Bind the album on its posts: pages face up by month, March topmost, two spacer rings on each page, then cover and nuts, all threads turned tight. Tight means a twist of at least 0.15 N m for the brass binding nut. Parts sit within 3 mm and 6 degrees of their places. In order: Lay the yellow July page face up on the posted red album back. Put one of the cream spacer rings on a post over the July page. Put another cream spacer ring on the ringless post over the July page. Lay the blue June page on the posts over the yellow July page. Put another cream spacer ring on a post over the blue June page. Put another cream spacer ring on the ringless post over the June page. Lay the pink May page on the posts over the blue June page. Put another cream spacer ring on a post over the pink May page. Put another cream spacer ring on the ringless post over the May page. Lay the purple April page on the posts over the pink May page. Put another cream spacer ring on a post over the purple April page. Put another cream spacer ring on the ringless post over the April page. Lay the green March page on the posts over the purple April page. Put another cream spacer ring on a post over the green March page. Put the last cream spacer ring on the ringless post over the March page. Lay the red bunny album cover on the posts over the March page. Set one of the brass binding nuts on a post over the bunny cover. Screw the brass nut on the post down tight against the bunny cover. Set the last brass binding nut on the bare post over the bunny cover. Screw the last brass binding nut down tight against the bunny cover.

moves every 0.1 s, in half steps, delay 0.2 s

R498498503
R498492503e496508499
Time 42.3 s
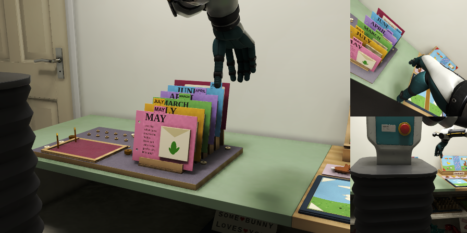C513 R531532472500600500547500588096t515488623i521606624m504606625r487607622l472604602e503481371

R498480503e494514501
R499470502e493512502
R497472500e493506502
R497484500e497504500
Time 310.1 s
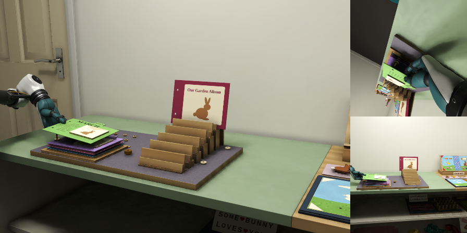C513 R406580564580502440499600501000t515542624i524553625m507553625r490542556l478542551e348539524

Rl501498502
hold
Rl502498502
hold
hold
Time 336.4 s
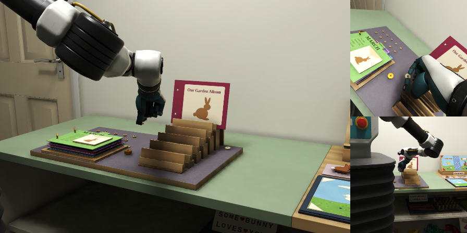C513 R466573534481598502512500599004t518532607i518559608m507544568r490541561l479540555e458516430

R378496548500486500500
R380496549499486502500
R381500553500486500500
R388506558500488500500
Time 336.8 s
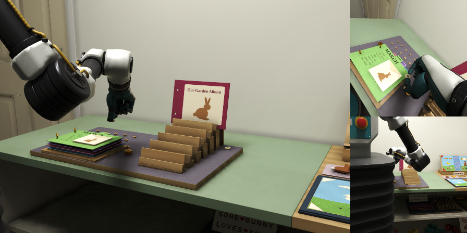C513 R446573542481598501504500600004t518532607i518559608m507544568r490541561l479540555e438535440

R398518568500486500500
R412526579500486500500
R427532583500486500500
R440534575500488500500
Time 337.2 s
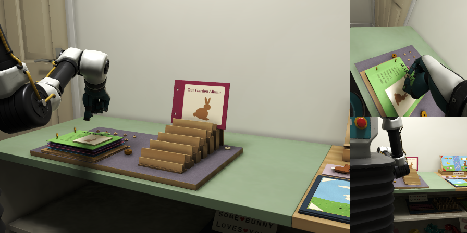C513 R427576555481598499495500600004t518532607i518559608m507544568r490541561l479540555e413544458

R459526557500490500500
R473516535
R488504516
R494500505
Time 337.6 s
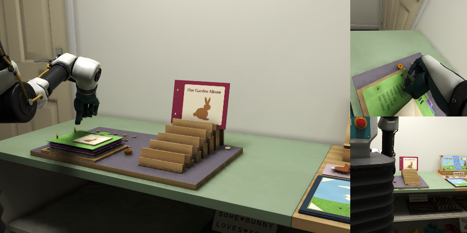C513 R418582567481598497488501599004t518532607i518559608m507544568r490541561l479540555e404543470

hold
hold
hold
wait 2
R500498497
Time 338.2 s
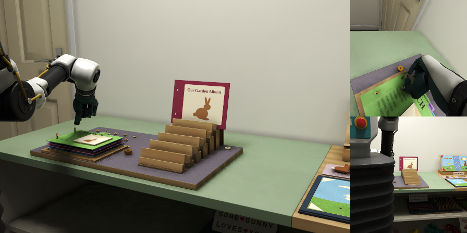C513 R417582567481598498489500599004t518532607i518559608m507544568r490541561l479540555e403543471

hold
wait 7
R492500497502500504500
R488504496504500505500
R485508496502500507500
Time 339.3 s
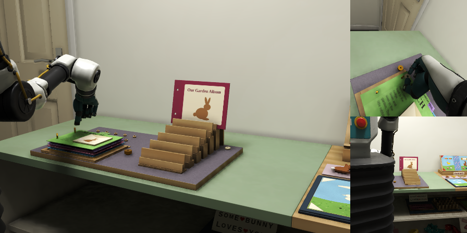C513 R418582567481598498489500599004t518532607i518559608m507544568r490541561l479540555e404543471

R487510500504500505500
R492512501502500504500
R497512500
R500508500
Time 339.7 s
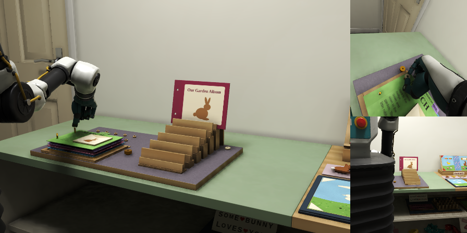C513 R415584567477597500489498599004t518532607i518559608m507544568r490541561l479540555e403543469

R500504500
hold
hold
hold
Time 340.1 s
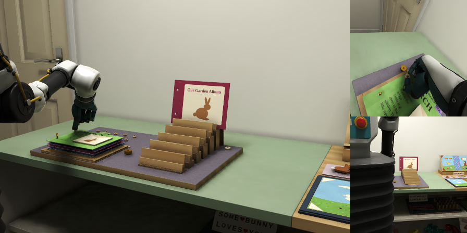C513 R415586567476597500489497599004t518532607i518559608m507544568r490541561l479540555e404543469

R497498500
R497500500
R496500499
R496500499
R497500498
R500502497
